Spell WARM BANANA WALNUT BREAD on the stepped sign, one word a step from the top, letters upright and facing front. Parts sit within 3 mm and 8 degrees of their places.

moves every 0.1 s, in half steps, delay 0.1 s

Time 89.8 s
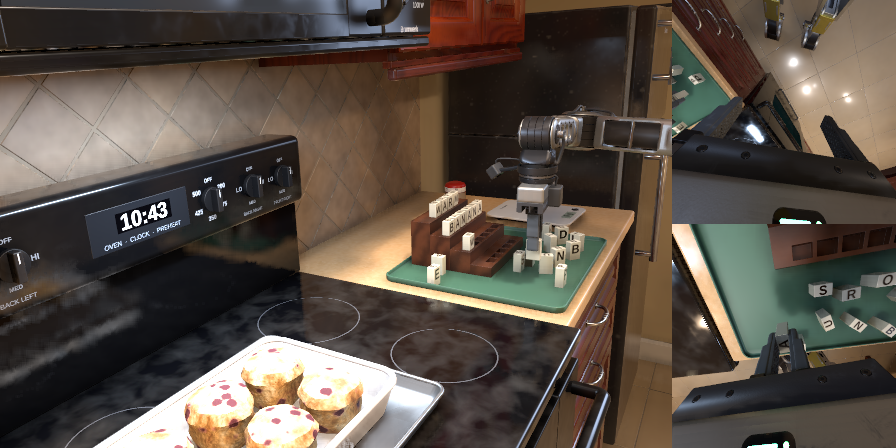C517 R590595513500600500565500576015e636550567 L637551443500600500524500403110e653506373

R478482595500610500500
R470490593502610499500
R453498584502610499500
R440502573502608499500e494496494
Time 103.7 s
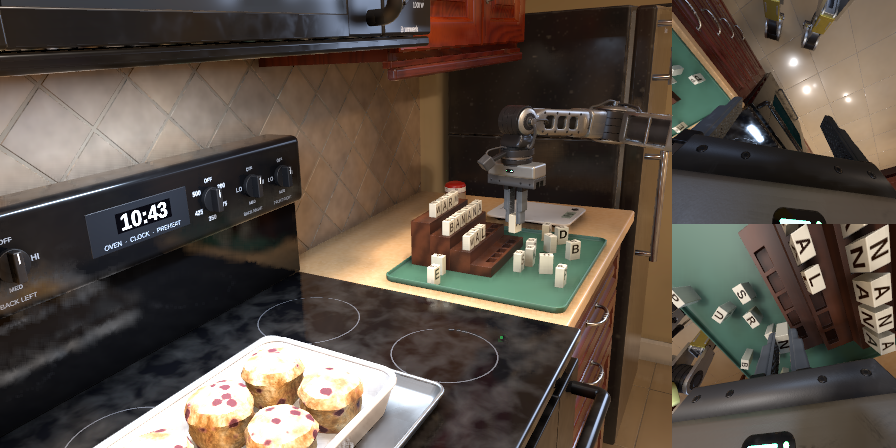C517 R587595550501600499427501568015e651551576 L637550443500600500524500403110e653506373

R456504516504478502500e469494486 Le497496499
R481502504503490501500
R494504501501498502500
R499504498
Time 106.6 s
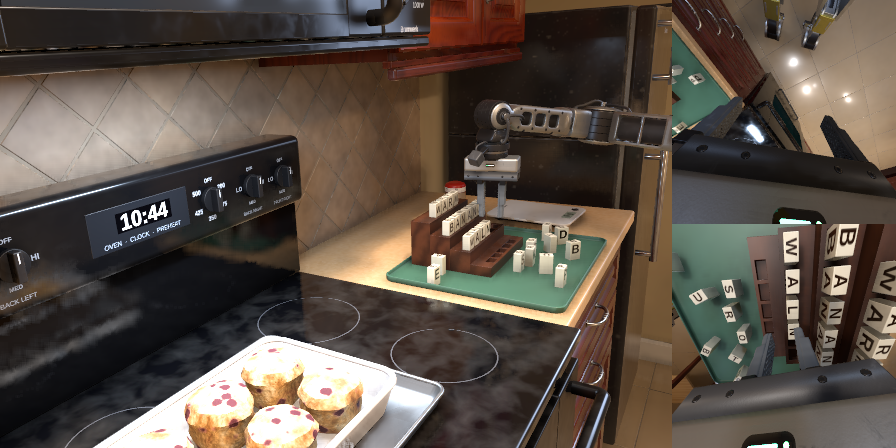C517 R584593550500600500404500529029e651550576 L637551443500600500524500403110e653506373

R553514447500396500500
R549518440500394500500
R544518436499394498500
R540518433499394498500
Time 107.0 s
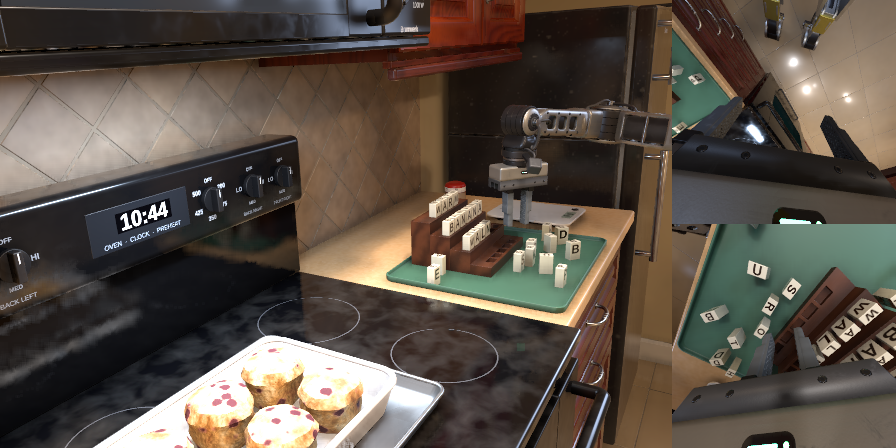C517 R595596538499600501410500456029e654550577 L637550443500600500524500403110e653506373

R532516436499400498500
R523518443499414498500
R514516455499434498500
R509516472500456500500
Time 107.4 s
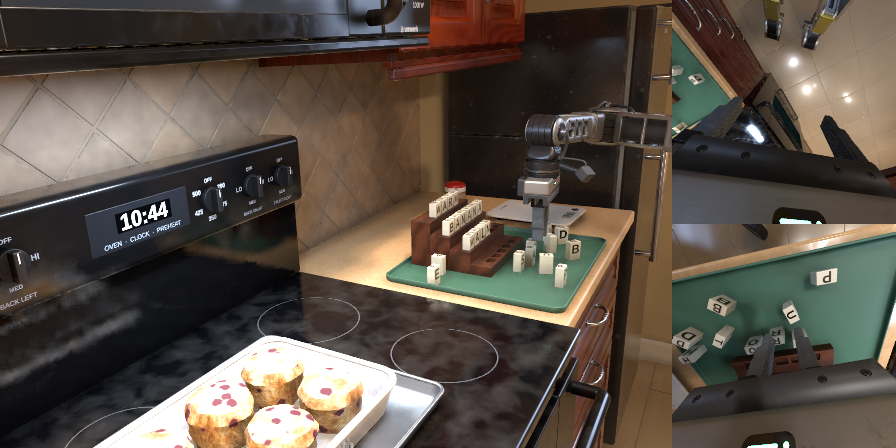C517 R601600525500600500459500409029e651551576 L637551442500600500524500403110e653506373

R504514484500476500500
R503514494
R499512498
R500510500
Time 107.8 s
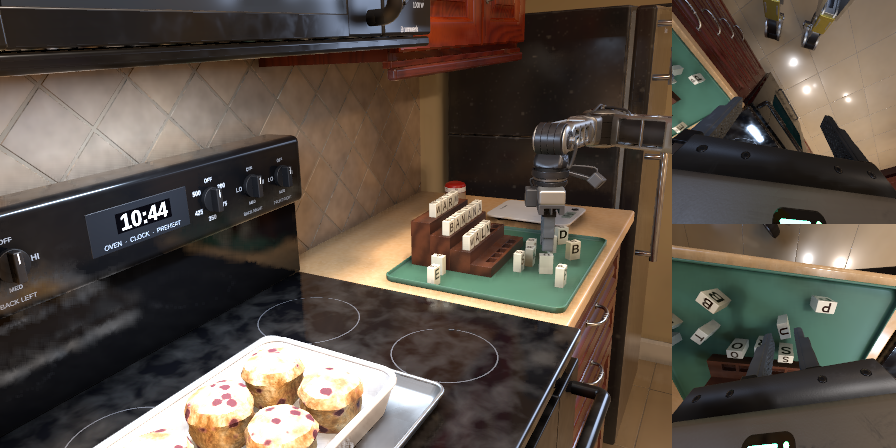C517 R602603522500600501474501404029e650552575 L637551443500600500524500403110e653506373

hold
hold
hold
R500504500
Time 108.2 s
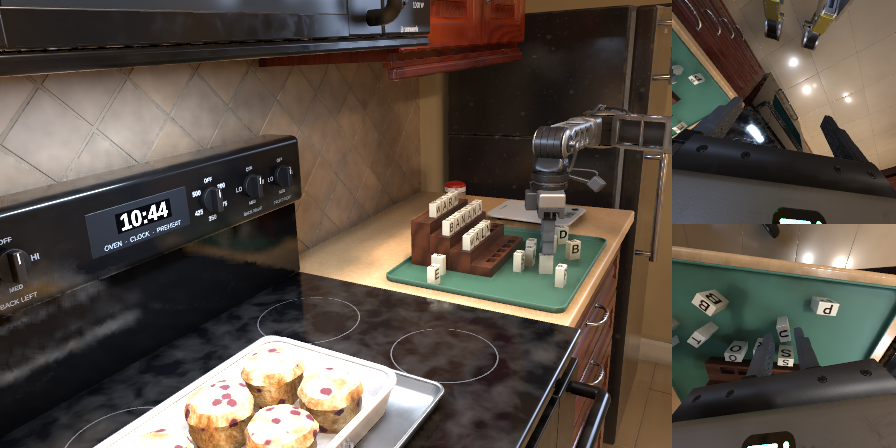C517 R602604522500600500473500404029e650552575 L637551443500600500524500403110e653506373

R501512502
R501526502
R500536500
R500528500
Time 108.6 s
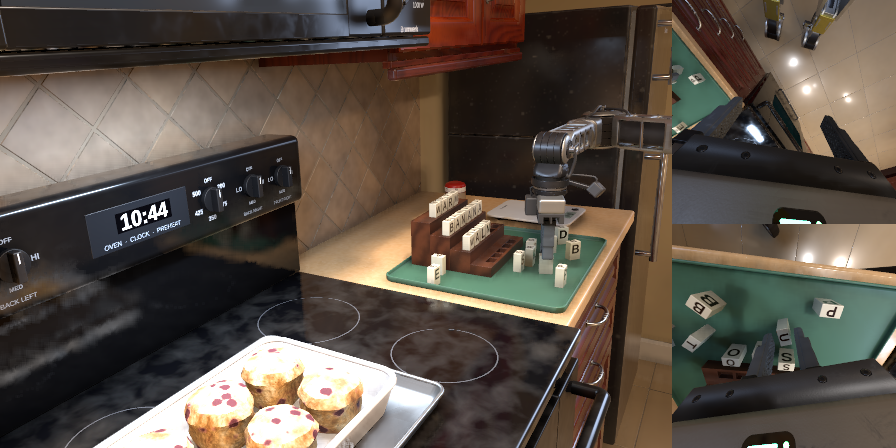C517 R602608522500600500473500404029e650553575 L637550443500600500524500403110e653506373

R500514500498500501471
hold
R500502500500500500500
hold
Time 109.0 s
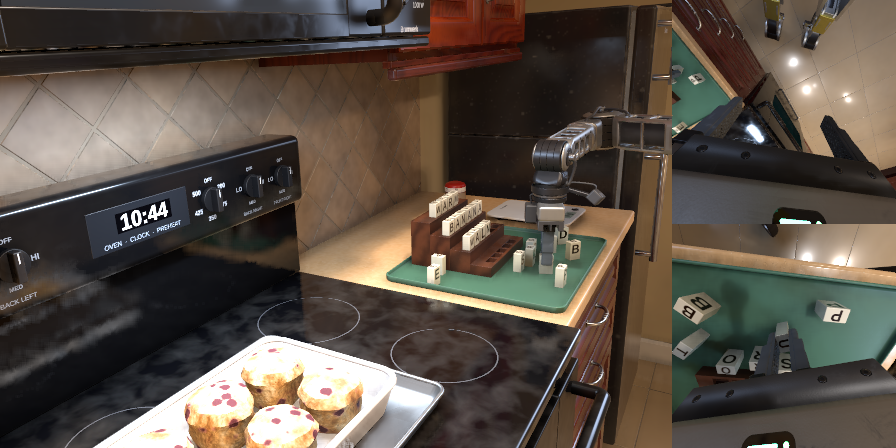C517 R602610522500600500473500404015e650553575 L637550443500600500524500403110e653506373

R500500500
R500484500
R499464503
R500448509500510500500
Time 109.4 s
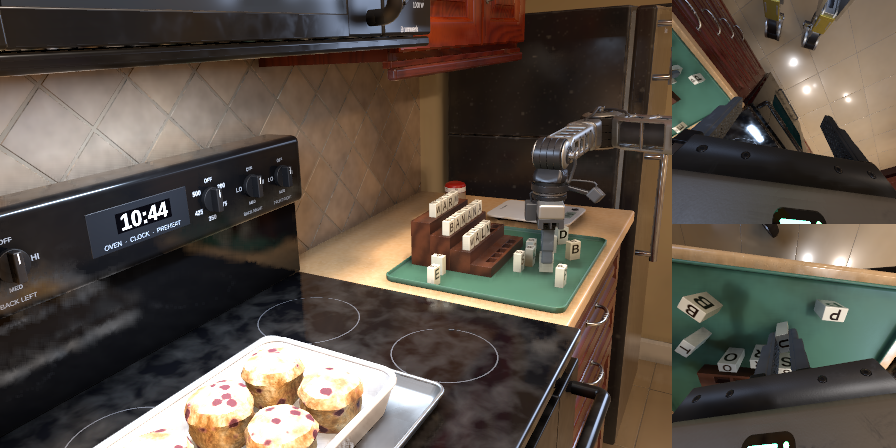C517 R602607522500600500473500404015e650552576 L637551443500600500524500403110e653506373

R502444520500522500500
R501450538500544500500
R500456557500564500500
R498466577500586500500
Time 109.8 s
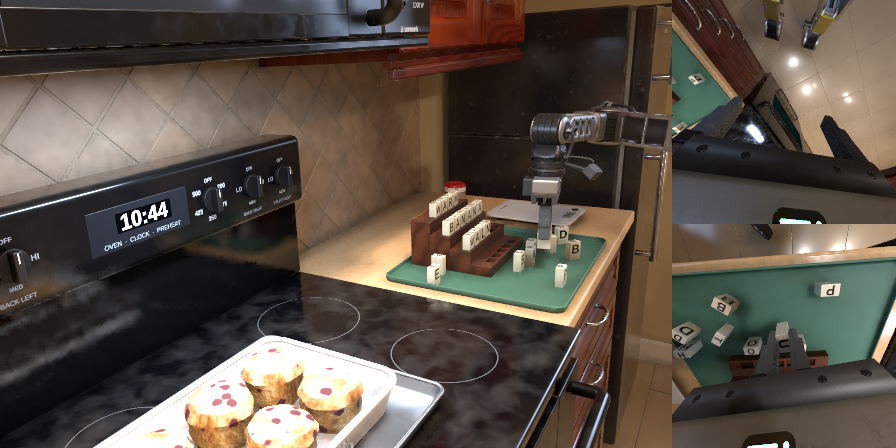C517 R602596530500600500445500416015e656550578 L637551442500600500524500403110e653506373

R495476588500600500500
R485486591500606500500
R474492588502606499500
R459498581502606499500
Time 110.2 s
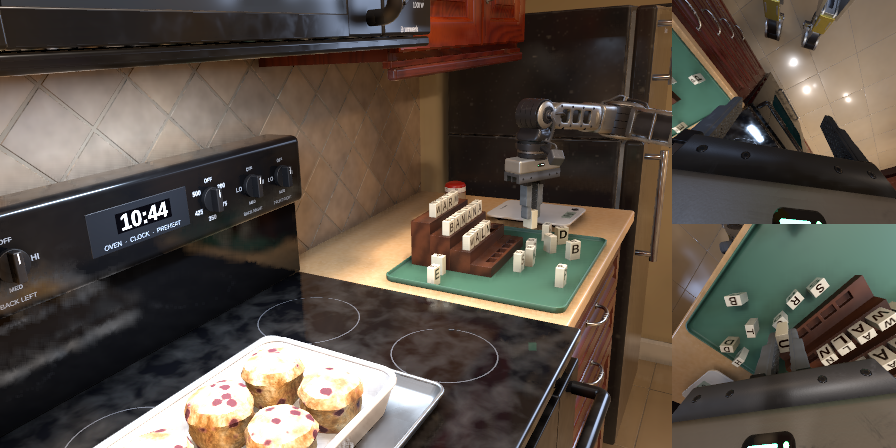C517 R599592549500600500403500477015e663548580 L637550443500600500524500403110e653506373

R446504570500604500500
R440508548501594502500
R441510526503578501500
R455512510502554499500
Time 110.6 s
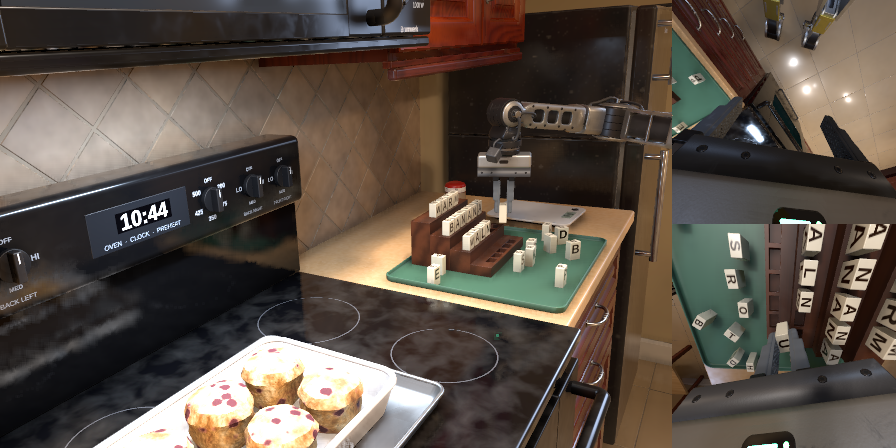C517 R588593560500600500410500544015e656550578 L637550443500600500524500403110e653506373

R470512503500532500500
R487512501501514502500
R495510499501504502500
R500510500
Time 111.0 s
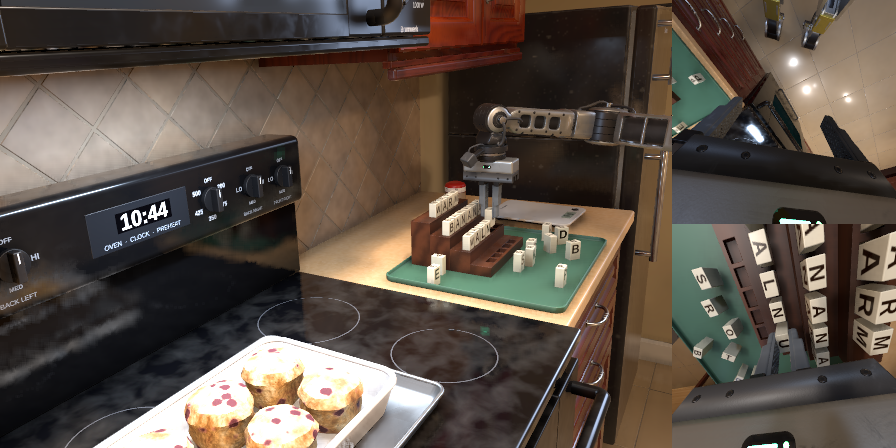C517 R584596560500600500418500557015e653551577 L637550443500600500524500403110e653506373

R500508500
hold
hold
hold
R502504499
